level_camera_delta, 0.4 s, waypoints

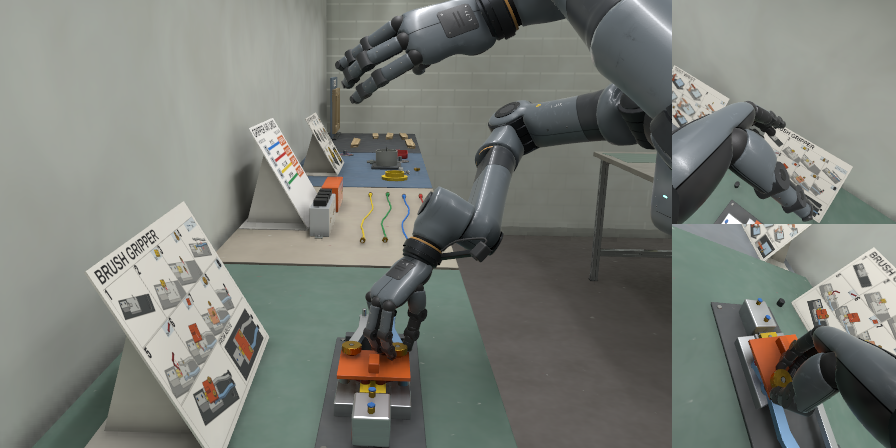R 98 427 961, 1 100 1, -83 2 -56, 20, tips 17 29 123, 25 67 125, 6 65 124, -14 42 56. L 62 4 850, -48 55 68, 80 -4 60, 96, tips 17 13 122, 29 -106 123, 6 -107 125, -18 -107 121. Base. Camera 505, 0 23 97, 100 0 0

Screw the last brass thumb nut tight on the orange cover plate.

R498499501500562501485t503531488i499483495m500487494r500500500 L499500500 B500500500
